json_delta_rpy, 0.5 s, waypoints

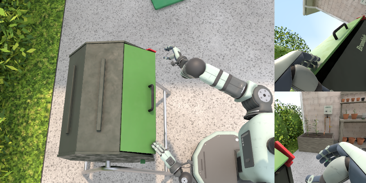R 459 -599 901, 78 -24 -58, -17 -97 17, 40, tips 13 13 104, 18 65 105, 4 65 105, -11 66 102. L 503 -34 896, 58 -53 -62, -37 51 -78, 81, tips 13 10 103, 18 -90 104, 3 -90 105, -11 -91 102. Camera 478 143 2286, 10 -34 -94, -99 -2 -10

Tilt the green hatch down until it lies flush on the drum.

{"right": {"position": {"x": 38.8, "y": -1.8, "z": 38.6}, "thumb": {"thumb_x": 0.0, "thumb_y": 0.1, "thumb_z": 0.0}, "index": {"index_x": 0.1, "index_y": 0.2, "index_z": 0.0}, "middle": {"middle_x": -0.8, "middle_y": -0.6, "middle_z": 0.2}, "ring": {"ring_x": 0.0, "ring_y": 0.2, "ring_z": 0.0}}, "left": {"position": {"x": 18.8, "y": 0.8, "z": -23.8}, "rotation": {"roll": 0.5, "pitch": 0.3, "yaw": -1.2}, "thumb": {"thumb_x": 0.0, "thumb_y": -0.2, "thumb_z": 0.1}, "index": {"index_x": 0.0, "index_y": 0.7, "index_z": 0.3}, "middle": {"middle_x": 0.0, "middle_y": 0.5, "middle_z": 0.1}, "ring": {"ring_x": 0.0, "ring_y": 2.0, "ring_z": 1.0}}}
